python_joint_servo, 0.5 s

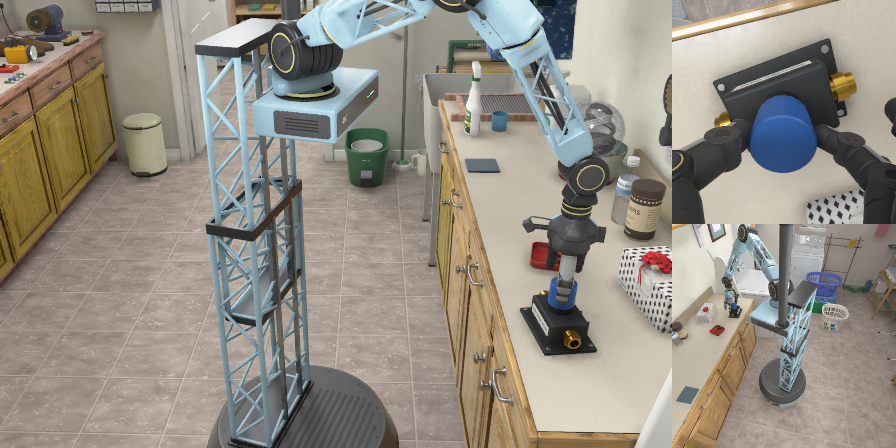R joints 31 60 24 100 136 -31 110, 707 -143 124, -1 1 -100, -3 100 1, 50, tips 0 -38 176, 30 95 176, 0 35 178, -30 95 176. Torso joints 841. Base. Camera 677 -1508 962, -30 83 -47, 94 33 -2
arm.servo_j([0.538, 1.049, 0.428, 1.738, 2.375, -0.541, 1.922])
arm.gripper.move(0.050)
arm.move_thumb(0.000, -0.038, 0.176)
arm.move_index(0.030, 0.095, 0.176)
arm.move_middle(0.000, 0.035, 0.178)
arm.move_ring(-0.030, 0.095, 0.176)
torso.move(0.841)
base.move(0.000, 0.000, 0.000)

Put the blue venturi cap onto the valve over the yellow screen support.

arm.servo_j([0.390, 1.011, 0.229, 1.727, 2.711, -0.466, 2.681])
arm.gripper.move(0.035)
arm.move_thumb(0.000, -0.022, 0.172)
arm.move_middle(0.000, 0.009, 0.170)
